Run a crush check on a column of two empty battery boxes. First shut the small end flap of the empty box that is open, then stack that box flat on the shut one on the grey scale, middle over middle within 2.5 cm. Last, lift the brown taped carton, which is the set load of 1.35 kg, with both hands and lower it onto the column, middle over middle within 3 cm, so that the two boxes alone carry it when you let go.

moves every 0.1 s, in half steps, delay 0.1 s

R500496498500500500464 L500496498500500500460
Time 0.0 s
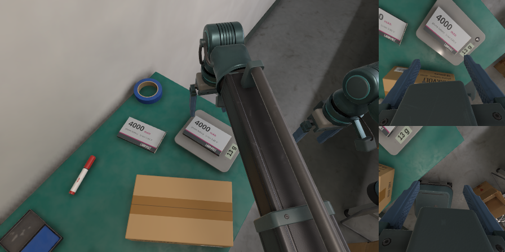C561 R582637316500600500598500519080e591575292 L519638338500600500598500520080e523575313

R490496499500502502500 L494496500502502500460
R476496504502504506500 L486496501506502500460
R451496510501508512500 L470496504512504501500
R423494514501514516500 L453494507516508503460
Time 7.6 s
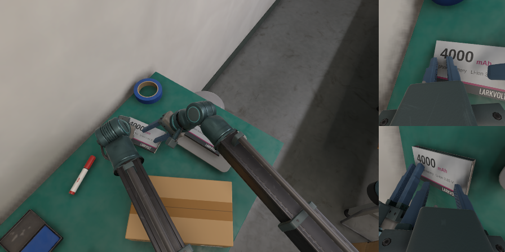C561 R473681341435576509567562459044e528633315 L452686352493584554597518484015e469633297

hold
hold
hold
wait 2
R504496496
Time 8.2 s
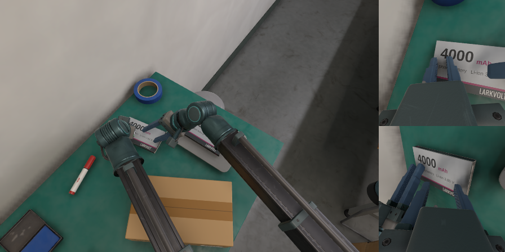C561 R473681341434575508566563459044e529634315 L452686352493583556597519484016e469634296

R509498493500500498500 L500496500498500502500
R513498491
R517498491
R519498491 L502496500
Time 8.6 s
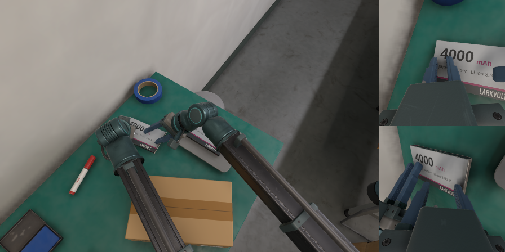C561 R475681340435575508567562459044e530634314 L452686352493583555597519484016e469634296

R519498491500500498500
R517500493
R514502495498502496500
R510506495498502494500
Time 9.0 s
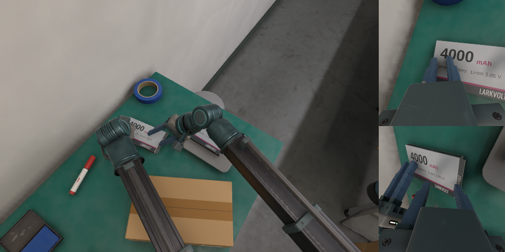C561 R478682338436576508568561459044e533634312 L452686352493583555597519484015e469634296

R504508496499500492500 L500496500
R500510498499498490500
R500510500499500490500
R498508500499500492500
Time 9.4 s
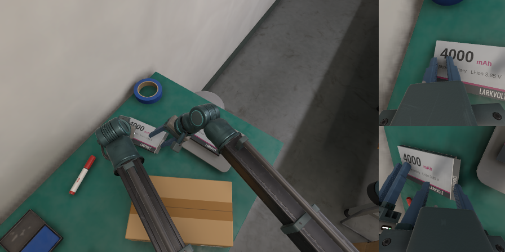C561 R479684338442581507572556458044e530634313 L452686352493583555597519484016e469634296

R496506500501500492500
R494502502
R492498501500500498500
R494498502
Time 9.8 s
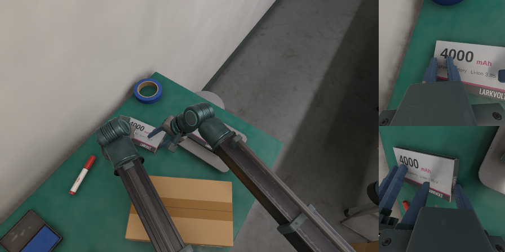C561 R477686339445583507574553458044e527634313 L452686352493583555597519484016e469634296

hold
R500494500
R504494498500500502500 L502496498
R510492497500500504500 L502492498504502502500
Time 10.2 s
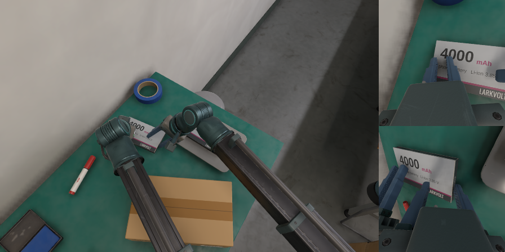C561 R477686339445583507574553458044e526634314 L452686352493583555597519484015e469634296

R515492493 L500486498508502503500
R512492495506500502500 L492480501512504501500
R508492499512500501500 L482478505514506499500
R506494502518502497500 L465484513508512497500
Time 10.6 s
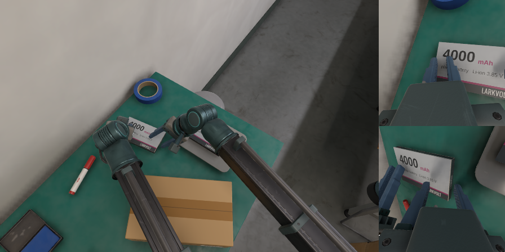C561 R479685338443582509573555459044e529634312 L450684353494580560596521483016e468634294

R504496504523504494500 L453490517502518494500
R504496502519502493500 L457494517500516494500
R504496502514502495500 L471496510500510496500
L490496505500506500500
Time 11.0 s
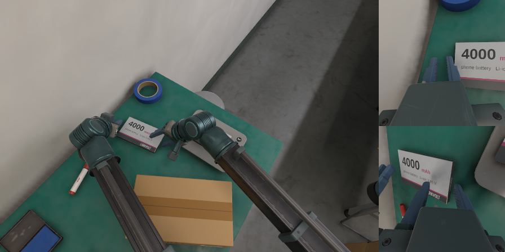C561 R480685339447582521575557466044e528633306 L441683356503578562595517473016e455633296

hold
hold
hold
L502502498496498502500
R500496500500500500500 L502510498490498503500
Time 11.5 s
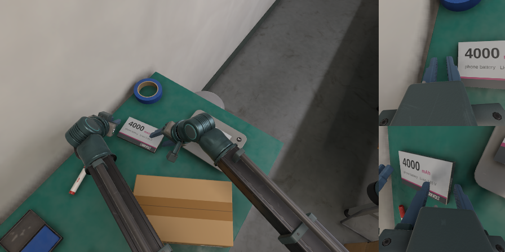C561 R480685339448582523575557467044e528633304 L440683356504579562594518472016e452633297

R500498502 L504516498483500507500
R498498502500500498500 L506520496479500509500
R496498502 L510514497483500507500
R490496503 L512504495492500503500
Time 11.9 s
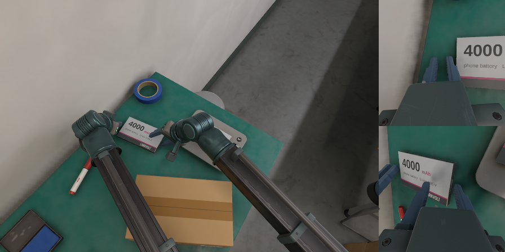C561 R479686340449583523575556467044e527634305 L441688356500586552594518470016e454634302

R490496503 L513498493
R492496503 L511496493
R494494504 L512496495
R492494503
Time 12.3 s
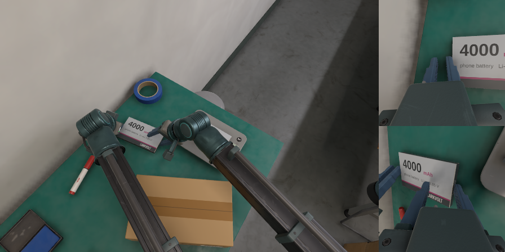C561 R477686340449583523576556466044e525634306 L442688355498587550593519470014e457634303

hold
L512498497
hold
hold
R494488504 L512492497
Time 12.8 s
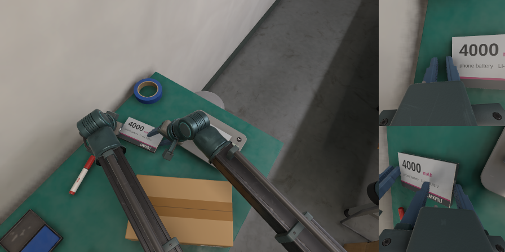C561 R477686340450583523576555466045e524634306 L442688355498587550593520470014e457634303

R494474504e496482504 L512480497e506482500
R494456502e498466504 L512462497e506466500
R494444500e498458502 L512450497e504458500
R492444501e496456504 L512450497e504456502
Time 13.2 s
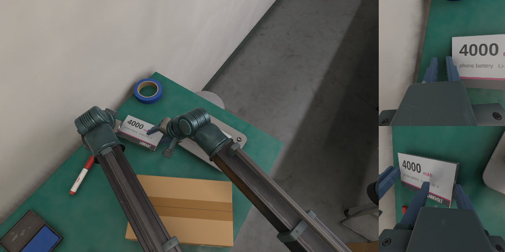C561 R477681340450583523576555466045e524630306 L442683355498587550593520470014e457630302

R492454501e496462506 L512458497e504462502
R494472502e496478504 L512476497e504478502
R494486502e496494504 Le504494502
Re496500504
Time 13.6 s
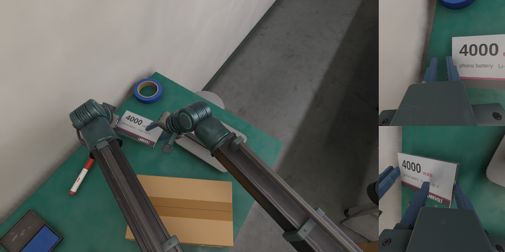C561 R477675340450584523576555466045e524622306 L442677355498587550593520470014e457622302

hold
hold
R500490500 L520494497
R510490501 L530494498498502498500
R526490500500502504500 L546494499498504498500
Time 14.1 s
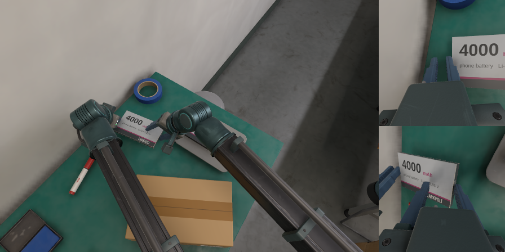C561 R478675340450583523576555466045e525622306 L443677355498586550593520470014e458622302

R538490499500504504500 L560496498
R554492498502506504500 L576496500500506498500
R566492499502506504500 L588496500500508498500
R574490499502506504500 L596496501498508498500
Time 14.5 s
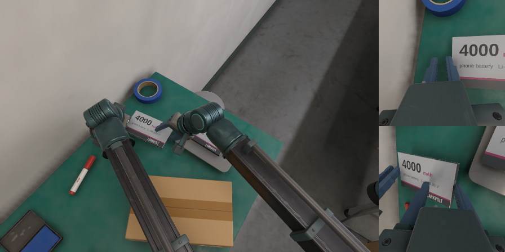C561 R487675340450584524575555464045e533622305 L453677356499587550592520468014e466622302

R576490498502506502500 L598496499498508496500
R578490498502508502500 L600494499498508496500
R576492498502508502500 L600496499500508498500
R578492500502508504500 L602496499500508498500
